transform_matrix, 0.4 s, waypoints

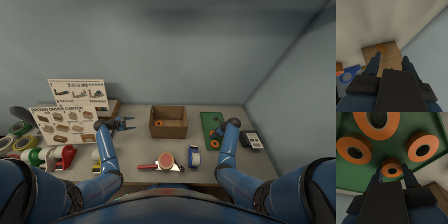R 519 -366 32, 18 21 -96, -76 65 0, 56. L 560 265 125, 48 -61 -62, 85 14 51, 60. Base. Head 0 52. Camera 105 0 844, 61 0 -79, 0 -100 0
right matrix: -0.624 -0.761 0.177 0.519 -0.732 0.649 0.208 -0.366 -0.273 0.000 -0.962 0.032; gripper: 0.056
left matrix: 0.226 0.846 0.484 0.560 0.777 0.143 -0.613 0.265 -0.587 0.514 -0.625 0.125; gripper: 0.060
base: 0.000 0.000 0.000
head: 0.000 0.909

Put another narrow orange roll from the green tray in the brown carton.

right matrix: -0.518 -0.813 0.267 0.557 -0.746 0.582 0.324 -0.280 -0.419 -0.032 -0.908 0.159; gripper: 0.050
left matrix: 0.226 0.845 0.484 0.560 0.777 0.143 -0.613 0.265 -0.587 0.515 -0.625 0.125
